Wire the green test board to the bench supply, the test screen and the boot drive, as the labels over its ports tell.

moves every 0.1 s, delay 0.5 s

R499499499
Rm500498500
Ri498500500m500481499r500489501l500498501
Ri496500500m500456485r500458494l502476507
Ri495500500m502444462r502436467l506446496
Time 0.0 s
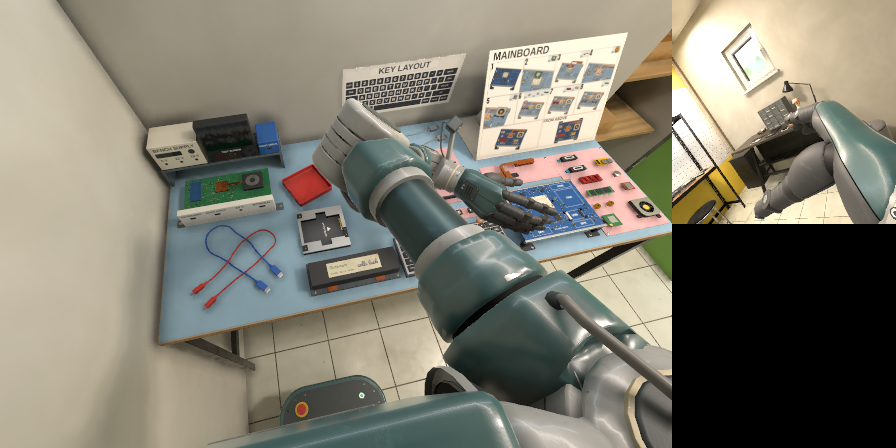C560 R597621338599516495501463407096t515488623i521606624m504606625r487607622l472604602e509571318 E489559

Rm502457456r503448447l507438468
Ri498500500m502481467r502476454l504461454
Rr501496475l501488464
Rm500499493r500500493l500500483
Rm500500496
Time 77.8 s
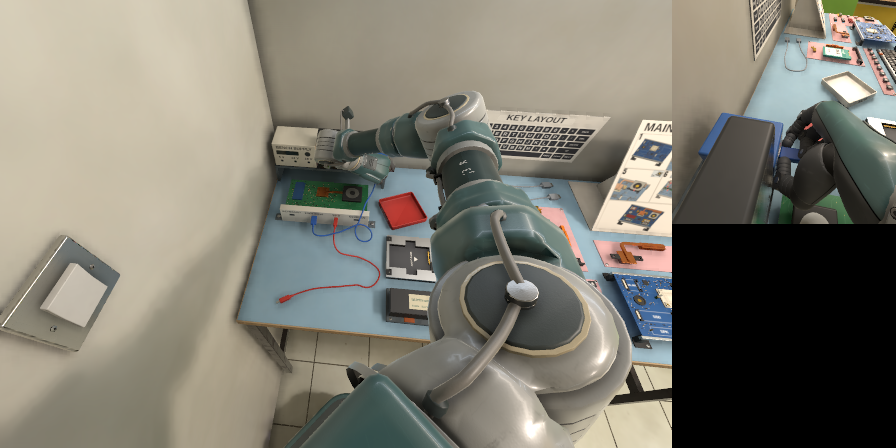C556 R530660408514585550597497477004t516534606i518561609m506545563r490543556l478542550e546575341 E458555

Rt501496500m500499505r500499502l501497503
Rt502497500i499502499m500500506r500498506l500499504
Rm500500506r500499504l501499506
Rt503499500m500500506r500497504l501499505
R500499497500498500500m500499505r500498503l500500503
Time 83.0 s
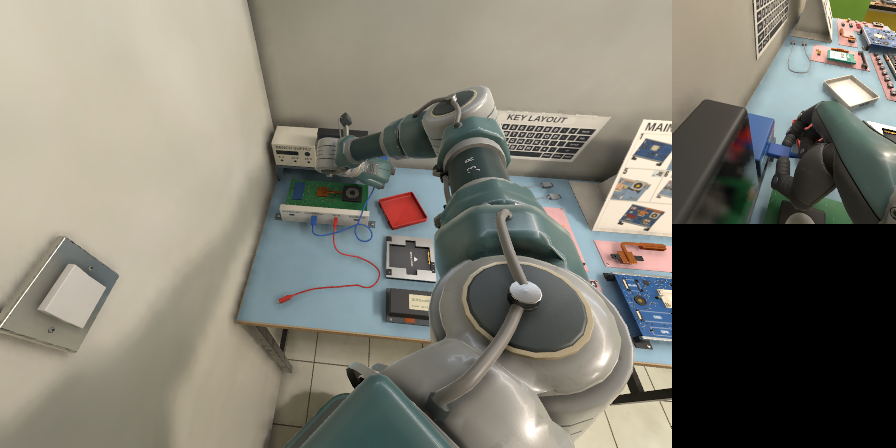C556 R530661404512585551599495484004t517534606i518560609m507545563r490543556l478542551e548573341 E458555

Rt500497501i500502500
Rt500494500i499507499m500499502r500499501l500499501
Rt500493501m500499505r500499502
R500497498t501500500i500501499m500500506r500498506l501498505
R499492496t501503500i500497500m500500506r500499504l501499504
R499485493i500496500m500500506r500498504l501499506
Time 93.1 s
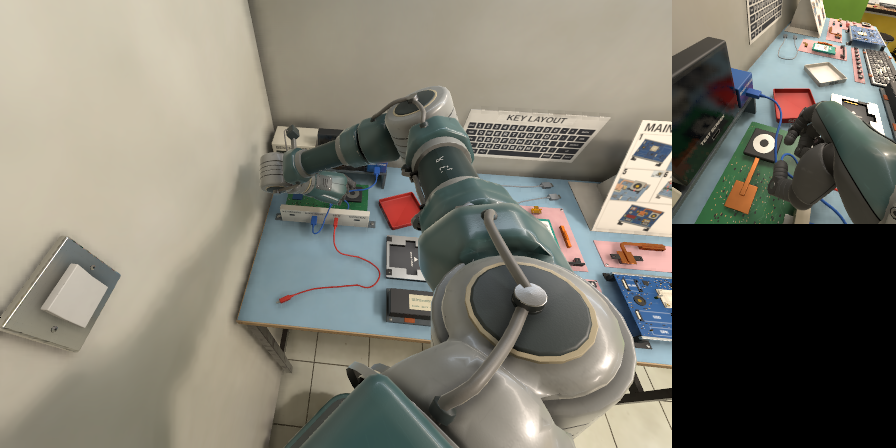C556 R501655386511586551599494488011t517529607i518566608m506543574r490540566l478539560e535573343 E458555

hold
R500499498
R500500497
hold
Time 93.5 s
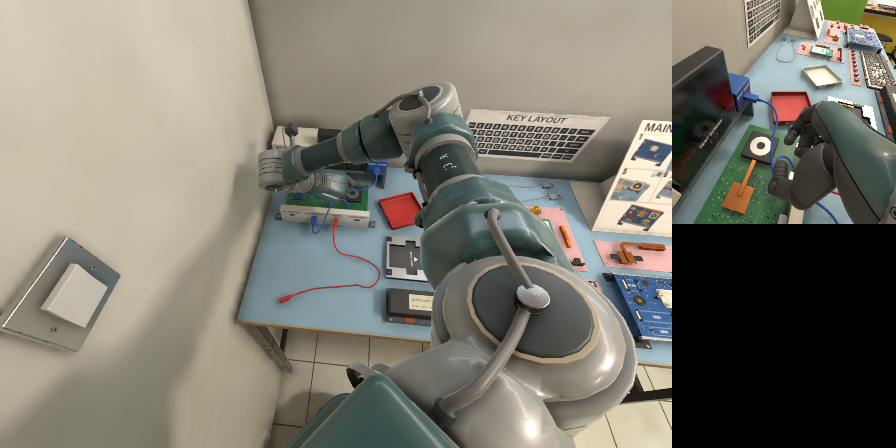C556 R501653385511586550599494488011t517529607i518566608m506543574r490540566l478539560e536572343 E458555

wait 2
R501499497500503500500
R501499495500506500500
R502500491500511500500
R503501489500515500500
R504502487500517500500
R504502486500518500500
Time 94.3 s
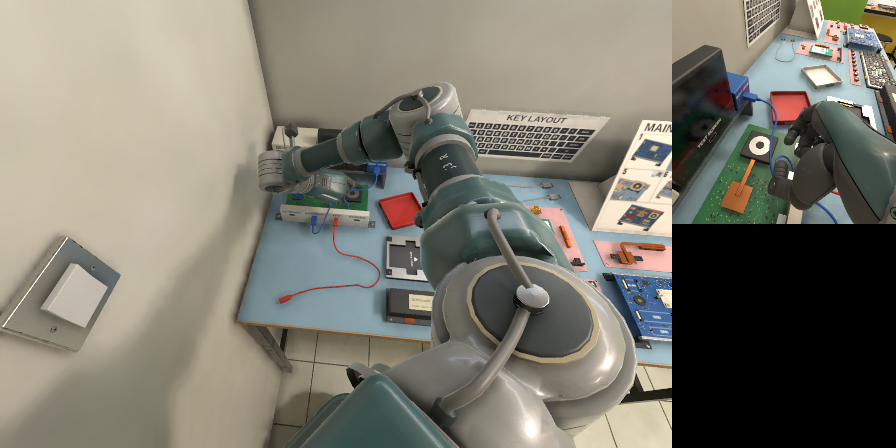C556 R501653385511586550599494488011t517529607i518566608m506543574r490540566l478539560e536572343 E458555

R503501486500519500500e490502500
R502501487500519500500e490499500
R502501487500519500500e488497501
R502502487500519500500e490498500
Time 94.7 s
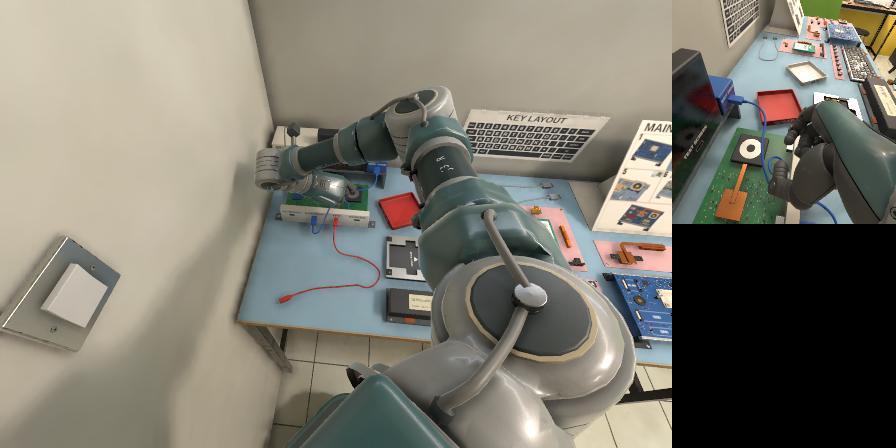C556 R502653382518586548596494474011t517529607i518566608m506543574r490540566l478539560e534574342 E458555

R501502487500519500500e490499500
R501501487500519500500e491499500
R500501487500519500500e494501499
R500501488500519500500
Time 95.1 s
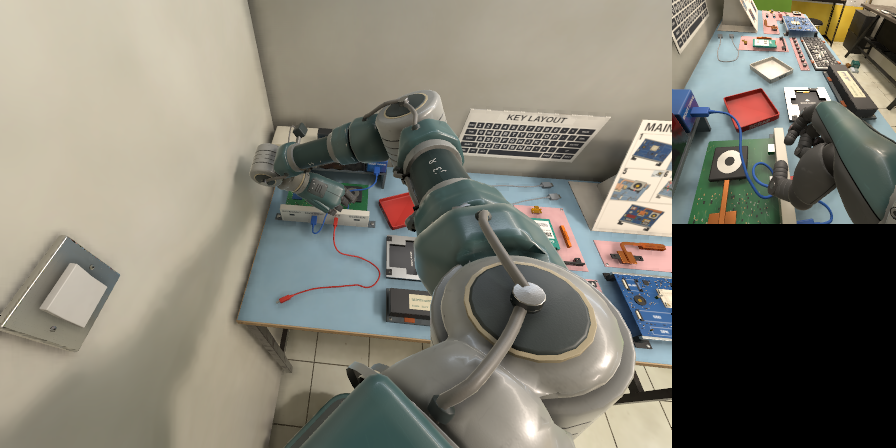C556 R504654376530586542586495449011t517529607i518566608m506543574r490540566l478539560e530575342 E458555

R499502488500519500500
R498501488500519500500
R498502487500518500500
R498501488500518500500
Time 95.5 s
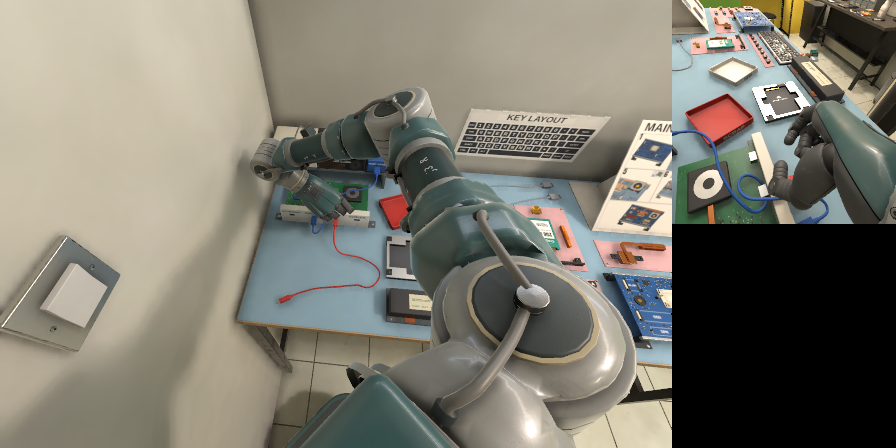C556 R505655371541585532568495427011t517529607i518566608m506543574r490540566l478539560e527574342 E458555

R498501488500519500500
R497502488500519500500
R496502488500519500500
R496501488500519500500
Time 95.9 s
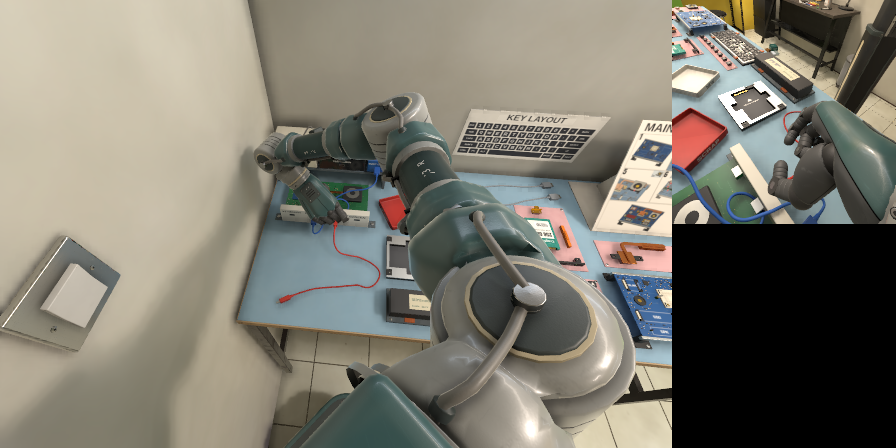C556 R505656366549585519545495411011t517529607i518566608m506543574r490540566l478539560e526576342 E458555

R496501488500519500500
R496501489500519500500
R496501489500519500500
R496501488500518500500
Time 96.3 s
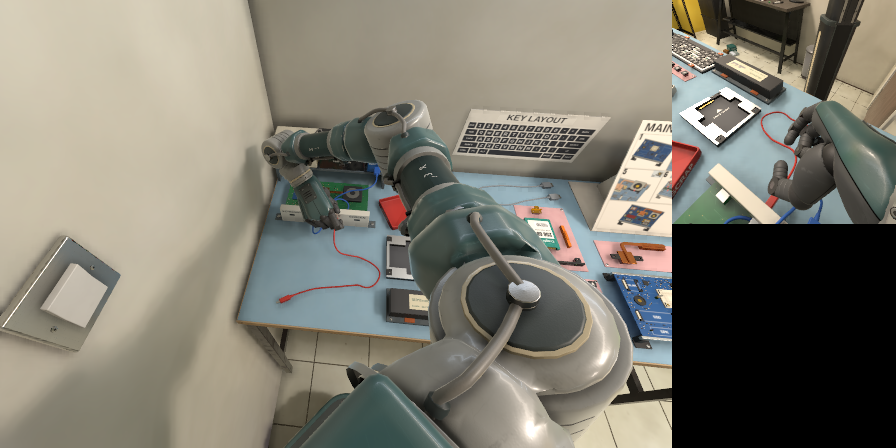C556 R504657361552585505519495402011t517529607i518566608m506543574r490540566l478539560e527579341 E458555

R496501488500518501500
R496501488500519501500
R495502488500519500500
R495501488500519500500
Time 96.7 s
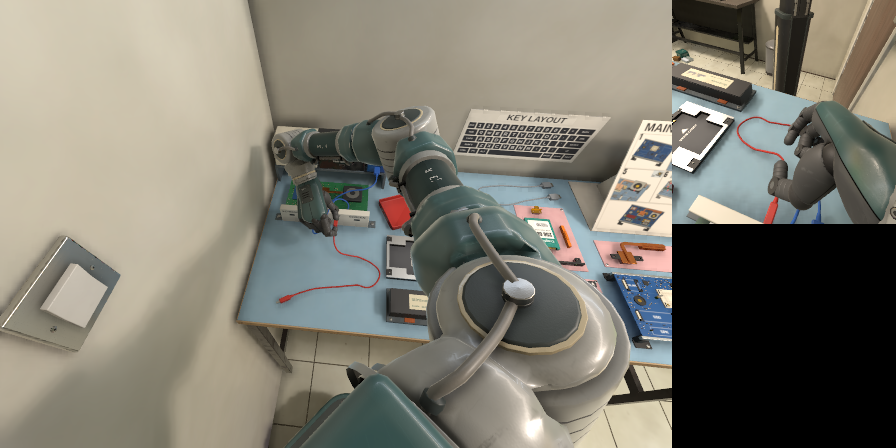C556 R502658356552585491491495401011t517529607i518566608m506543574r490540566l478539560e530580341 E458555

R495501488500519500500
R496501489500518500500
R497501492500511500500
hold
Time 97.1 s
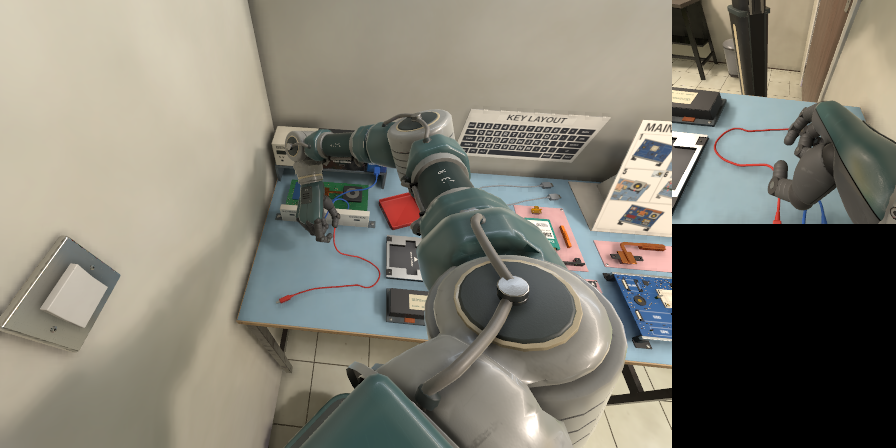C556 R500659351547585477464495407011t517529607i518566608m506543574r490540566l478539560e537581340 E458555

hold
hold
R499500495500508500500
R497501490500516500500
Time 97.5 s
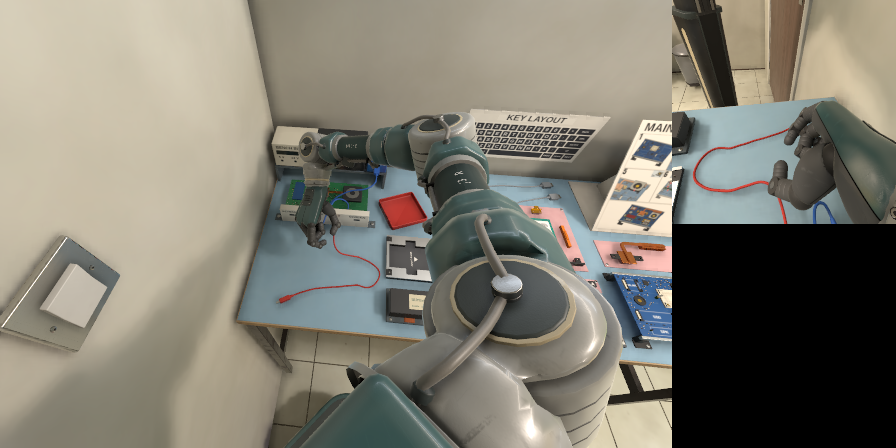C556 R497660345539585464438495422011t517529607i518566608m506543574r490540566l478539560e545581339 E458555

R496501488500519500500
R495501487500519500500
R495501487500519500500
R495501488500519501500
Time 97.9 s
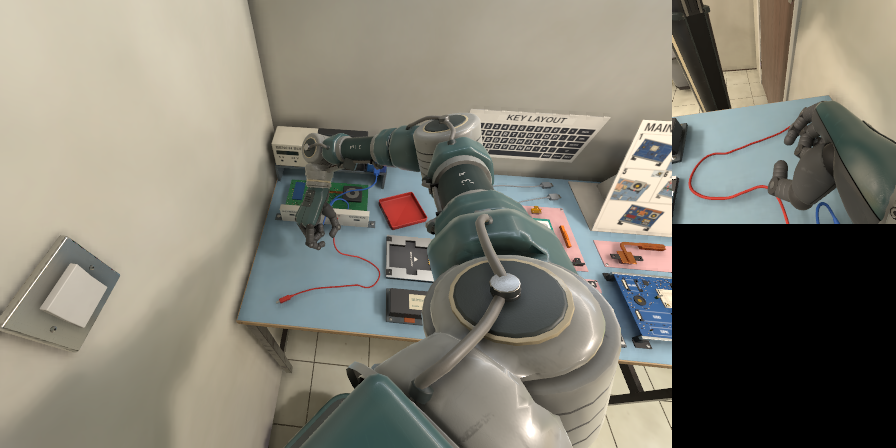C556 R497660345538585464437495422011t517529607i518566608m506543574r490540566l478539560e545581339 E458555

R495502488500519501500
R495502488500519500500
R494501487499519500500
R494501487499519500500
